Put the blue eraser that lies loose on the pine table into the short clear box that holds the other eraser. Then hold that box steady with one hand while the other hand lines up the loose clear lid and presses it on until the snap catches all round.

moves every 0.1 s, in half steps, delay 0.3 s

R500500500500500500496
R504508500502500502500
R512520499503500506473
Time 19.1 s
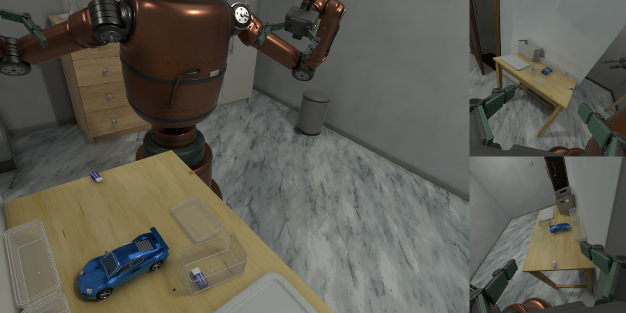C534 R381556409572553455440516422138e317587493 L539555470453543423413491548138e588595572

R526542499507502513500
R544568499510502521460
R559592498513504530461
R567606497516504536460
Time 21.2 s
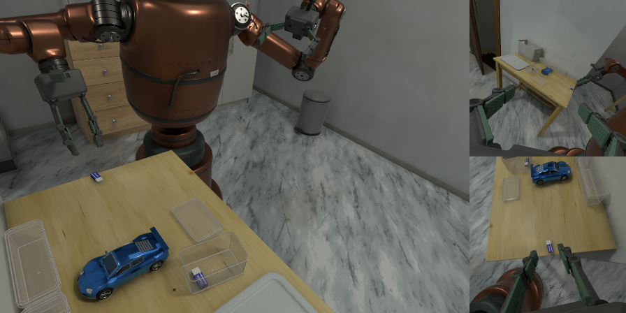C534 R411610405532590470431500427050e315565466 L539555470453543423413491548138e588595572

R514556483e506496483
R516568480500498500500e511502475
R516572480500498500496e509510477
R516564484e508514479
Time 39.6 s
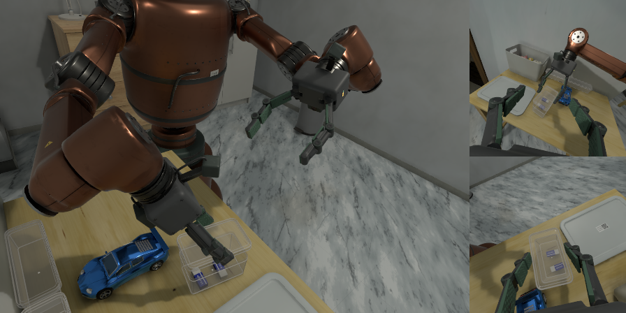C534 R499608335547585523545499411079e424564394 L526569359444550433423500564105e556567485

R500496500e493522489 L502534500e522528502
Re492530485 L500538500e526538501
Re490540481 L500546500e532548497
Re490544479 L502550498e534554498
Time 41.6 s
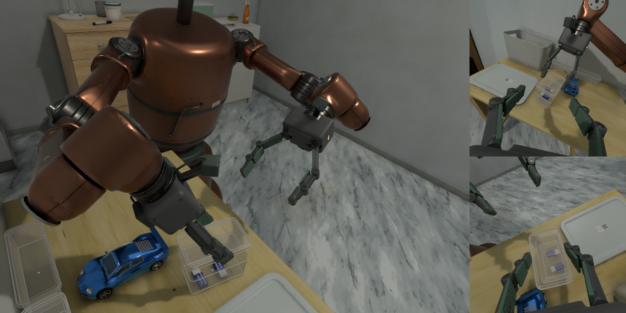C534 R499608335547585523545500411079e420584384 L526594359445550433423500564105e573591484

Re501508494 L502516500e512510501
R500496502e501516490 L502528500e518520500
Re501524486 L502536500e524530499
Re502528484 L502542498e523540496
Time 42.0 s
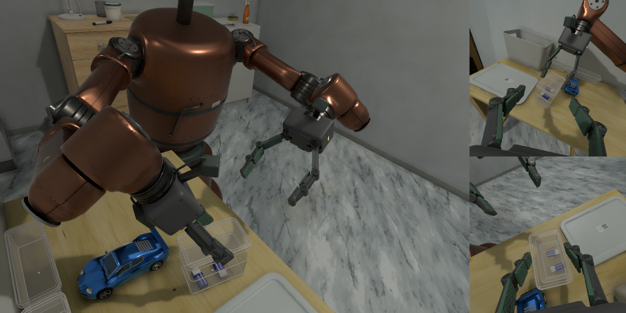C534 R499608335547585523545500411079e420584384 L526594359445550433423500564105e573591484

Re502530482 L500542500e525546495
Re502534480 L500546500e527550493
Re504534478 L500552500e529554493
Re506534479 L500552500e529554493
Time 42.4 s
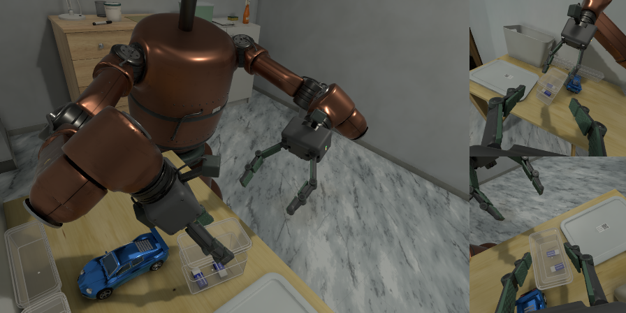C534 R499608335547585523545500411079e420587383 L526601359445550433423500564105e576596484

Re508532481 L500548502e527552493
R500498502e508532481 L498542504e525548493
Re508528483 L500538504e523544494
R500502500e508524485 L498530504e521536494
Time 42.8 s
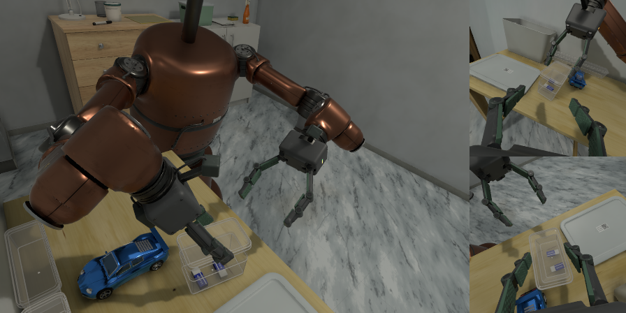C534 R499608335547585523545500411079e421593379 L526609359445550433423500564105e581604483

Re505518488 L498520502e517526496
L498510502
L500504502
hold
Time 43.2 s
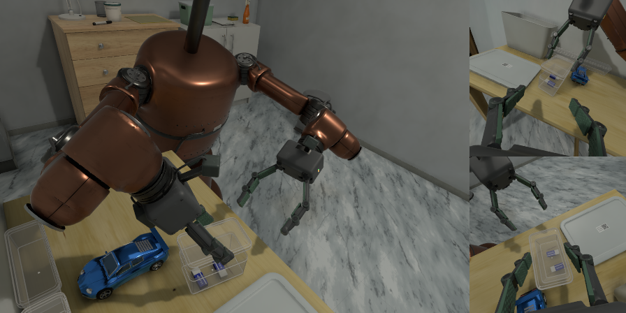C534 R500608335547585523545500411079e422598376 L526616359445550433423500564105e585612482

hold
hold
L498504496500504500500
L495506487500510500500
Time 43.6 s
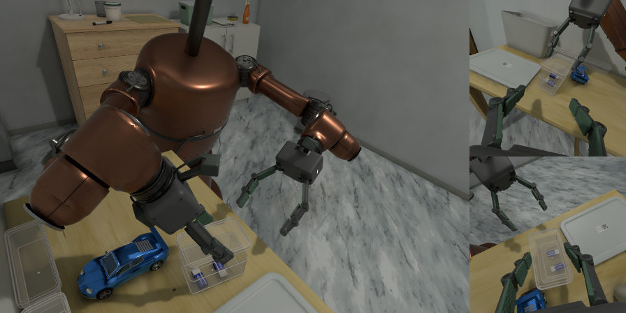C534 R499607335547585523545500411079e422599376 L526616359445550433423500564105e586613482

L491510475500520500500
L488516464500530500500
L483520456498534500500
L477524453498534500494
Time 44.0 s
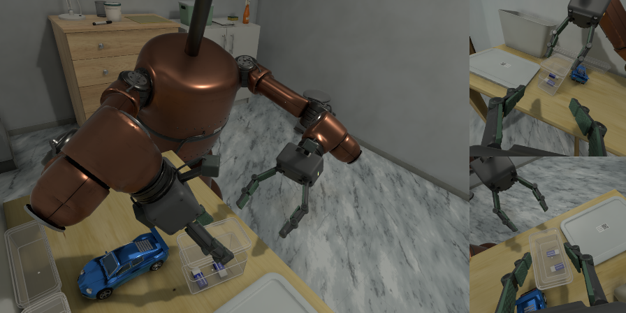C534 R499608335547585523545500411079e422599376 L525617358442550435425500566105e585614481

L468530456498526500500
L460534460498518500488
L458536463
L457536467500502500496
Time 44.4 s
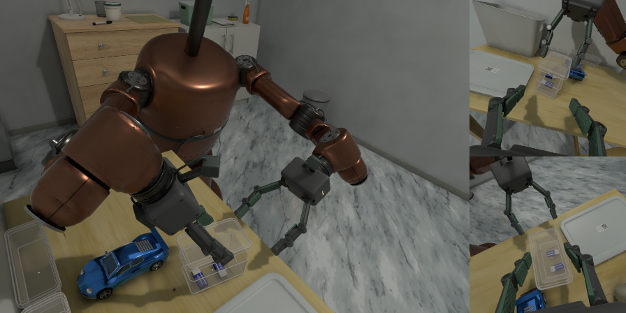C534 R499608335547585523545500411079e422599376 L523621351431549447439500579104e574613471

L461530472
L466524478
L476516483
L485510490
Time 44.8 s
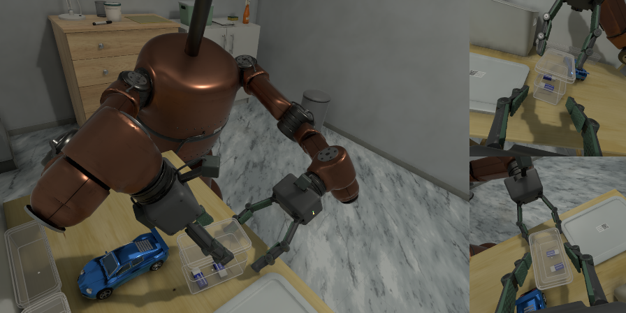C534 R499608335547585523545500411079e422599376 L516626345428549451444500583090e562612463

L492504495
hold
hold
L500500500500500500475
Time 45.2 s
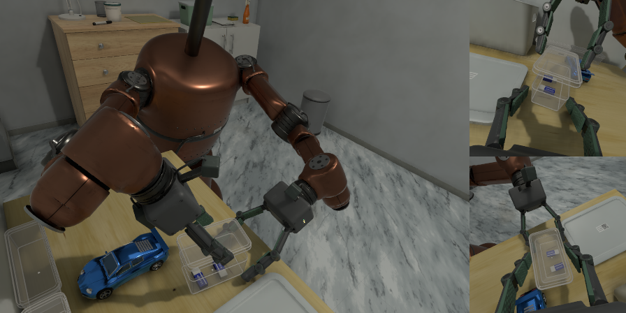C534 R499608335547585523545500411079e422599376 L512630342428549451444500583091e557612460

hold
hold
hold
L500498502
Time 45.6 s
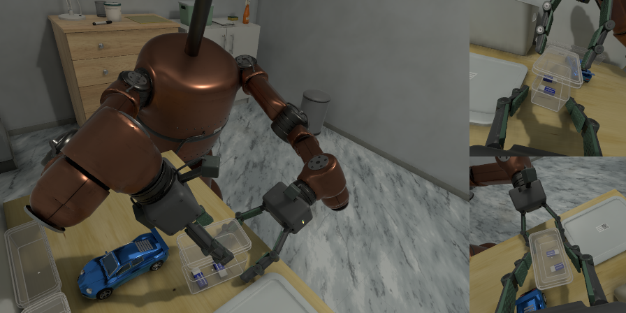C534 R499608335547585523545500411079e422599376 L511630342428549451443500582090e556612460

hold
L500498502
L500498502500500500493
L500498502500500500504
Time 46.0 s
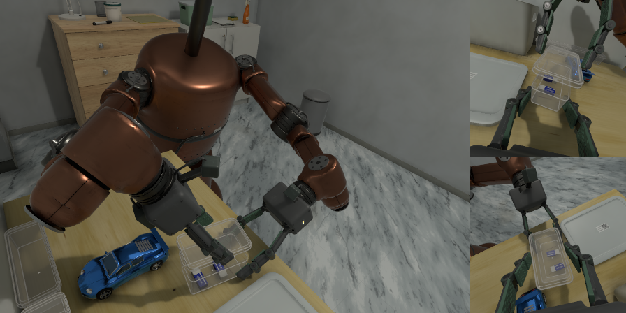C534 R499608335547585523545500411079e422599376 L511630342428549451444500583071e556612460

hold
hold
hold
hold
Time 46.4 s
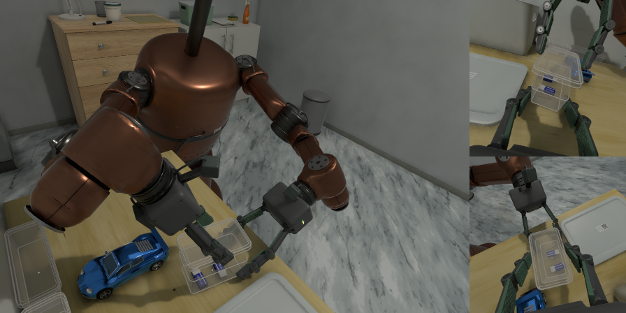C534 R499608335547585523545500411079e422599376 L511630342428549451443500582071e556612460

hold
hold
L500496502
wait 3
L500498502
hold
hold
R500506502
R500514502
R500526502e480508500
R500532502500502500500e472506501
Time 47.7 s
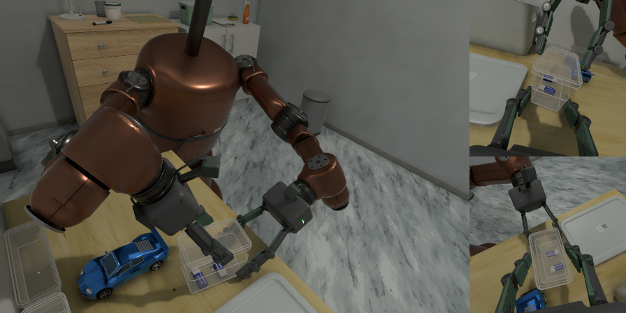C534 R499608335547585523545500411079e422599376 L511629342428549451444500583071e556612460

R500534502e472504501
R500528502e478506502
R500522502
R500514502
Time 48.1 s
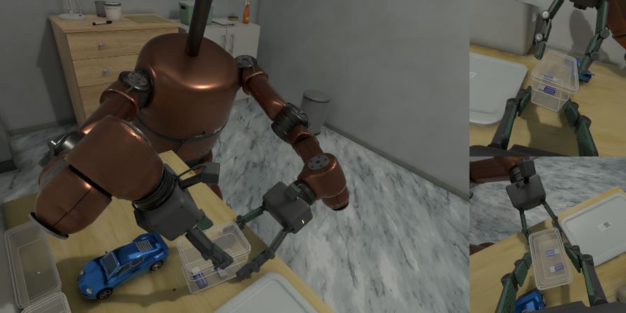C534 R499612335547585523545500411079e420600376 L511630342428549451444500583071e557612460

R500508502
R500502502500500500514
hold
R500500500
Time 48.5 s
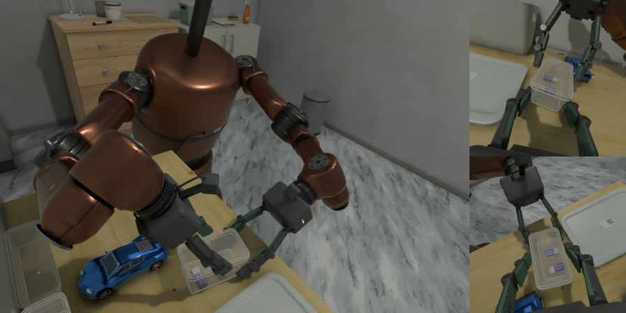C534 R500616335547585523544500410079e417602376 L511630342428549451443500583071e557612460

hold
hold
hold
R500498502
